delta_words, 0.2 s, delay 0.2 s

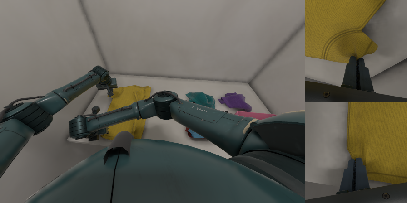R -270 513 224, -13 93 34, 98 7 20, 2. L -286 485 507, -15 91 39, -96 -5 -26, 3. Base. Head -14 50. Camera 1323, 0 77 64, 100 0 0

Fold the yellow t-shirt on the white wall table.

R right 12 up 11 near 1 cw 3 tipleft 3 close 1 L right 29 up 25 near 2 tipaway 1 cw 6 tipleft 2 close 1 B500500500
